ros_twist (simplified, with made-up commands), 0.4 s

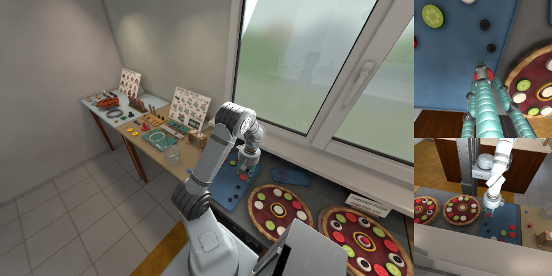R 179 -423 71, 1 1 -100, -57 -82 -1, 42. Base. Camera -4 104 762, 51 -59 -63, -76 -65 0

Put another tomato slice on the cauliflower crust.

twist: {linear: {x: -0.222, y: -0.034, z: -0.006}, angular: {x: 0.01, y: 0.00, z: -0.59}}
gripper: {position: 0.040}
cmd_vel: {linear: {x: 0.000, y: 0.000}, angular: {z: 0.000}}
